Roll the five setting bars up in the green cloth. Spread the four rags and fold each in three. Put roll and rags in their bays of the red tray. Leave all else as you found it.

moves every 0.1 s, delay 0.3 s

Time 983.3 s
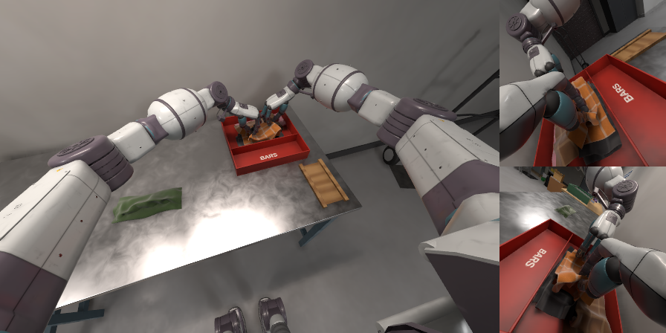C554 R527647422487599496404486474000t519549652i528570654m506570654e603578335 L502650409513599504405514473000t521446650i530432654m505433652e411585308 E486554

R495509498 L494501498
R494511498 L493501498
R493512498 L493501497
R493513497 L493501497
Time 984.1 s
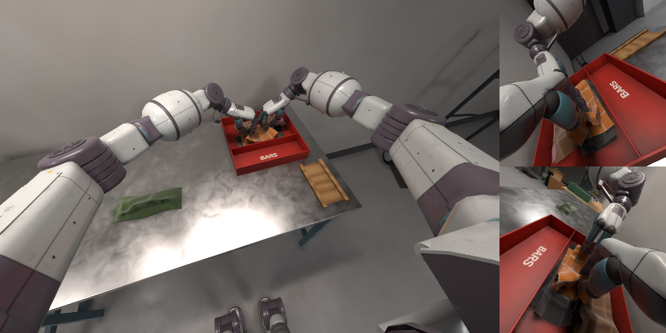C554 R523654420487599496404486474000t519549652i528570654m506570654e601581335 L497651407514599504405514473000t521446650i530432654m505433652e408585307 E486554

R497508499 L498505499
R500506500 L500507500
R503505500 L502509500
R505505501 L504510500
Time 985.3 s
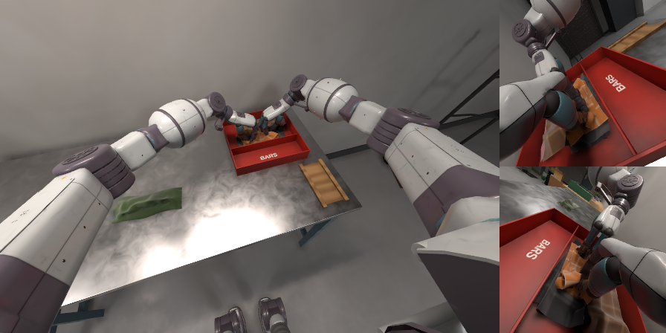C554 R524661420486599496405486474000t519549652i528570654m506570654e599584335 L499660407514599504405514473000t520446650i530432654m505433652e411590306 E486554

hold
R500501500500500498500t506527489i501481492m500490496 L500501500499500502500t504478490i499518492
R501501500501500497500t504515495i501488496m500494498 L500502501499500503500t503489496i499510496m501502499
R501502501501500497500t503500500i501499499m500500499 L500502501499500503500t501504501i500500499m500496501
R503502501500500497500t502495501i500502500m500501500 L499502500499500503500t501509503i500497501m500495502e501494504
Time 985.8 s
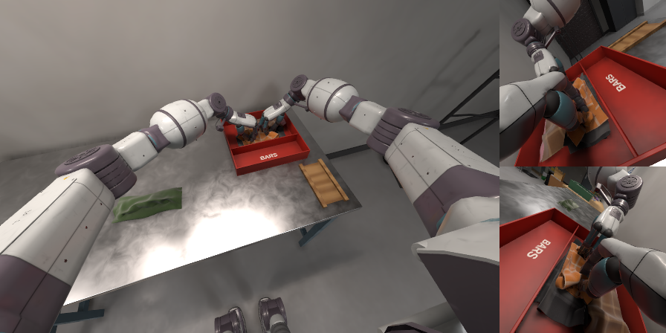C554 R524661420487599496404486474000t519549652i528570654m506570654e599584335 L499661407513599504405514473000t520446650i530432654m505433652e412590306 E486554

R502502501500500497500t502491501i500506500m500505500 L498501500t501514503i500493501m500493502e500493504
R503502501501500498500t501493501i500503500m500502500 L497501500499500502500t502512503i500495501m500496502e500495502
R503502501501500498500t500491501i500505500m500506500 L498501499499500502500t501513501i500494500m500495500e500498502
R503502501t500493501m500504500 L498502499499500502500t501508501i499500500m500499500
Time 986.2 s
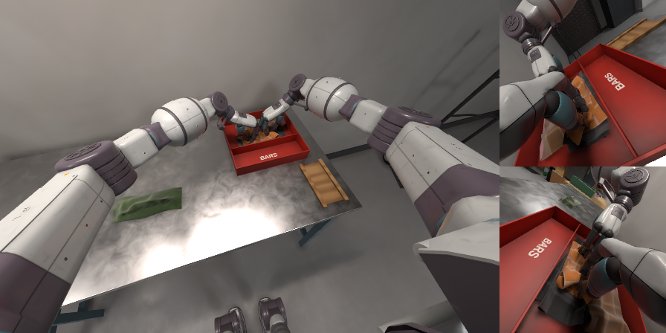C554 R525661420491600497404491474005t521547652i530572654m506572654e599583335 L499661407509600503404509473001t521451652i530430654m506429654e412588307 E486554

R502502501500500498500t500489501i500506500m500507500 L498502500500500502500t501510501i500497500m500496500
R502502502t500492500 L497502501i500499500m500498500
R503502501500500498500t500489500i499507500m500507500 L497502500500500501500t500512501i500495500m500495500
R503502501 L496502500499500501500t500509501i500498500m500499500
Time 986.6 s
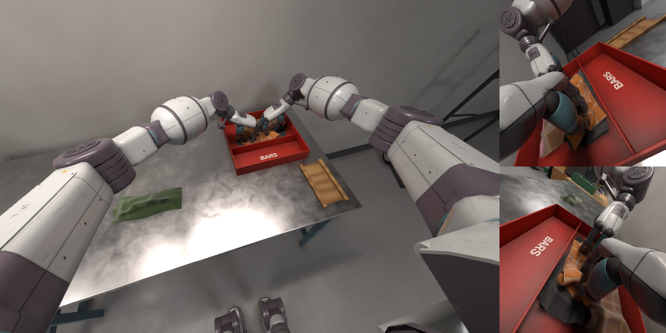C554 R526661420493600498404493474016t522541653i530577654m506577654e600582335 L498661407507600501404507473015t521460653i530424655m506425654e412587308 E486554

R502502501t500489501i499507500m500508501 L496502500t500513500i500496500m500496500
R502502501500500499500t500491500i500506500m500507501 L496503500499500501500t500510500i500498500m500498500
R502502501t500491500i500506500m500508501 L496503499t500512500i500495500m500494500
R502502501t500491500i501505500m500508501 L496502499t500509501i500497500m500496500
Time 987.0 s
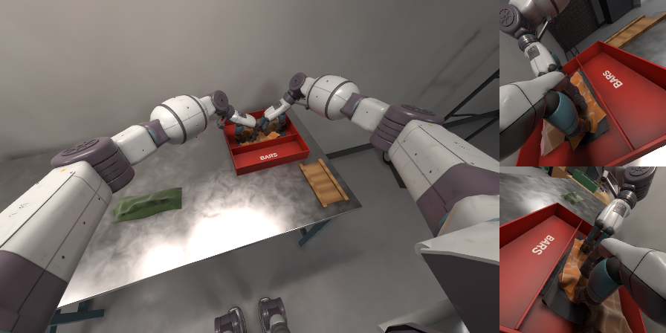C554 R528661421495600499404495474033t522531653i529585654m506584654e600582336 L497661407505600501404505473024t522465653i530421655m506421654e412586308 E486554

R502503501t500493500i501505500m500507500 Lt500510501i500494500m500493501
R502502501t500492500i501505499m500508500 L497502500t500508501i500496500m500494501
R502502501500499499500t499494500i500504499 L497503500t500510500i500494500m500491500
R502502501t500496500i500503500m500505501 L496503499500500501500t500506500i500497500m500494500
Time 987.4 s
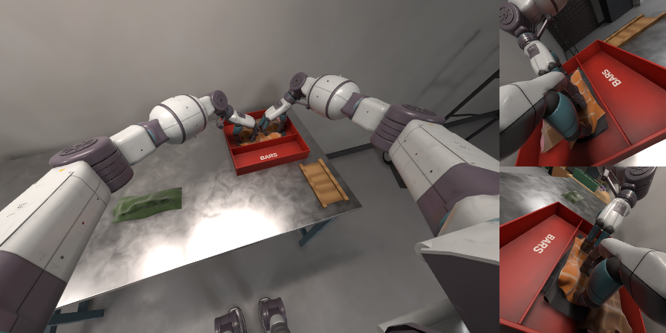C554 R529661421496600499404496474048t522523653i530592654m506591654e600581335 L495661406504600501404504473036t522473653i530417655m506417654e411586308 E486554

R502502501t500503501i500500501m500500501 L496502499t500508500i500495500m500492500
R502502501500500500500t500505501m500500501 L496502500t500506500
R502502501t500509500i500495500m500498500 L497502500t500506500i500495500m501493500
R502503501t500510499i500493500m500496500 L498501499t500498500
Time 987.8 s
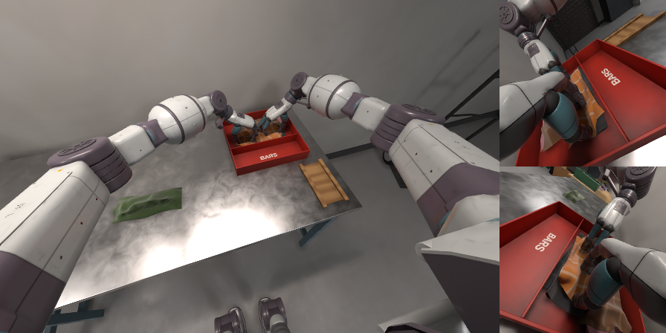C554 R530661421497600499404497473058t521518653i530596654m506596654e600581336 L495661406503600501404503473048t521479653i530411655m506409654e411586308 E486554

Rt500507499i500495500 Lt500495501
R501502500t500502500 L499501500t500492500i500505499m500501500
Ri500499500m500496500 Lt501487499i500510499m499506500
Lt501481497i500515498m499509499
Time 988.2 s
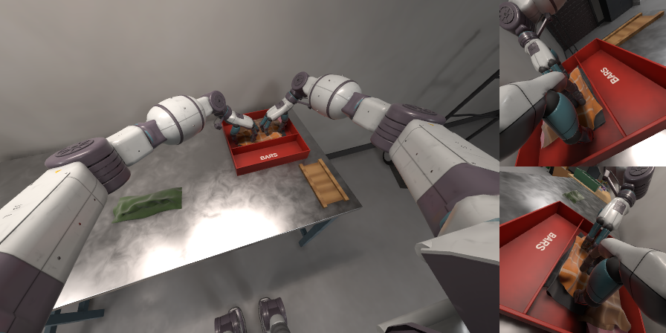C554 R531661422496600499404496473046t522528653i530592654m506595654e601581335 L493662405503600501404503473060t521484653i530406655m506402654e410586307 E486554

Rt500499500 Lm500509499
Lt500492499m500507499
Lt500500501i500502500m500505500
Lm500504500
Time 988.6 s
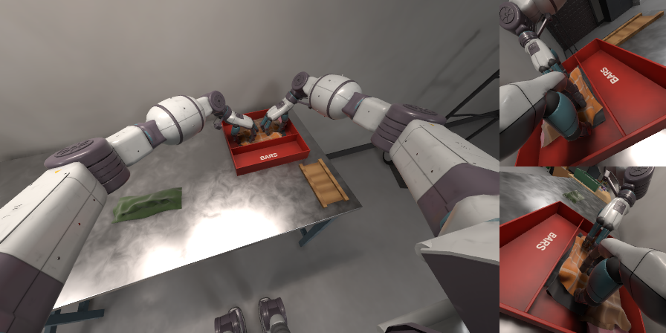C554 R531661422496600499404496473043t522528653i530591655m506593654e601581335 L493662405503600501404503473041t522471652i530414654m506406654e409586307 E486554

Rt500499500 Lt499503501i500500501
Lm500503501
hold
Lt500502500m500502500
Li500501500
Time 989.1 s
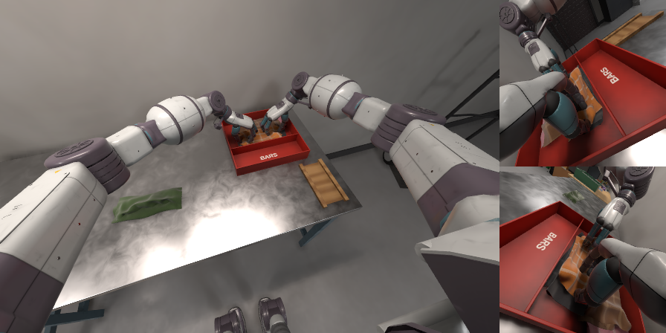C554 R531661422497600499404496473044t522528653i530591655m506592654e601581335 L493662405503600501404503473028t522465652i530420653m506413654e410586307 E486554

hold
Lt500501501i500500501
hold
Rt500499500
R500499500t500498500i500501500m500499500e501496501 L500498501m500501500
R500496500t500497500m500500501e502494501 L500494501i500501500m500502500
R500491501t500496500i500502500m500501500 L500490500
R499488500 L500488500t500499500
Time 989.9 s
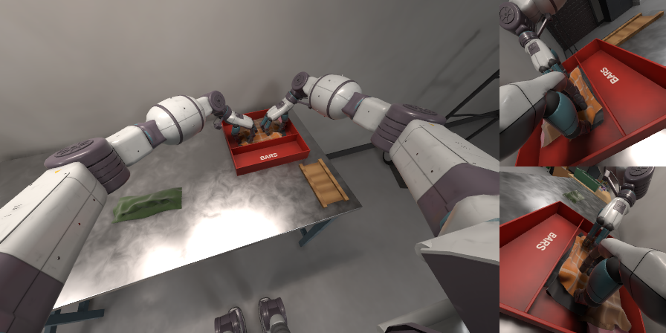C554 R531661422497600499404496473044t522527653i530591655m506592654e601581335 L493662405503600501404503473030t521468653i530421655m506415654e409586307 E486554

R499486500 L500487500i500495500m500500501
R500485500 L501485500t500503500i500491500m500496500
R500484501 L500484499t500507500i500488500m500492500e493490501
R499482502 L498482498t500510500i500488500m500490500e491489501
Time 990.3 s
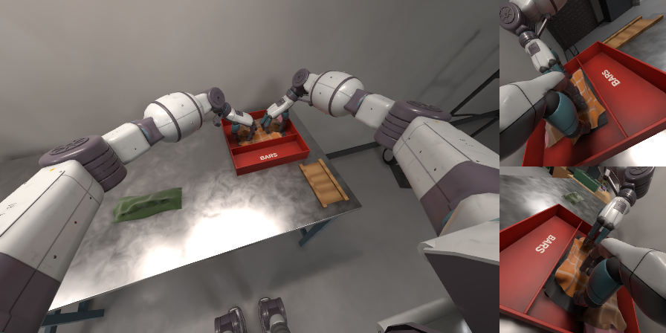C554 R531658422497600499404497473049t521524653i530593655m506593654e602579335 L493658405503600501404503473029t521468653i530422655m506417654e408584307 E486555

R499480504 L495480496t500508500e488489499
R499478505 L493479495i500496500e487490498
R498479506 L492478495e486490497
R498481506 L493481494e487491497
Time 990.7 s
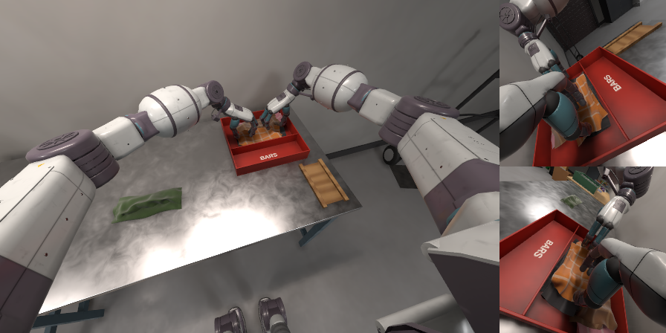C554 R531650422497600499404497473050t521523653i530593655m506593654e604576336 L493650405503600501404503473047t521475653i530408655m506408654e405580308 E486554

R499485505 L494485495e490492498
R499488504 L496488497
R500495502 L498494498
hold
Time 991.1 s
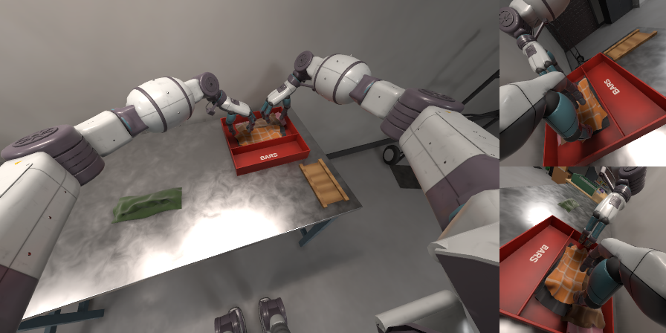C554 R530641425497600499404497473050t521523653i530593655m506593654e603572337 L490642402503600501404503473052t521478653i530406655m506406655e400576307 E486554

hold
hold
R492498493500503500500t500498500i500502500m500502500 L492499493500497500500t500501500m500499500
R483497485500506500500t500495500i500505500m500505500 L484497485500494500500t500504500i500496500m500496500
R476495477500509500500t500491500i500508500m500508500e521498490 L475495478500492500500t500508500i500493500m500492500
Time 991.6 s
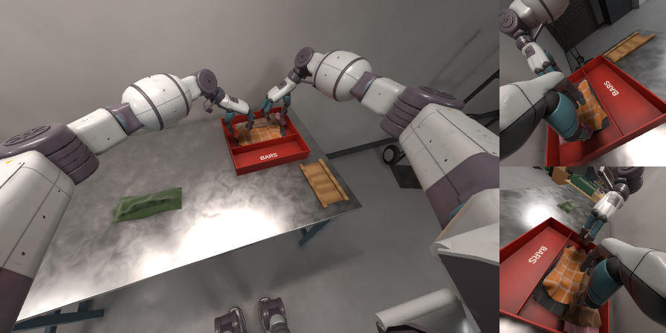C554 R530639425497600499404497473050t521523653i530593655m506593654e603571338 L489639402503600501404503473052t521478653i530406655m506406655e398574306 E486554

R471493473501511500500t500489500i500510500m500510500e522496490 L471493473500490500500t500510500i500490500m500490500
R467493470501512500500t500488500i500511500m500511500e521496490 L467493469500488500500t500512500i500489500m500489500
R464494467500513500500t500488500i500512500m500512500e518497491 L464494467499487500500t500512500i500488500m500489500
R462494465500515500500t500489500i500512500m500512500e516496492 L461494465499486500500t500512500i500489500m500489500
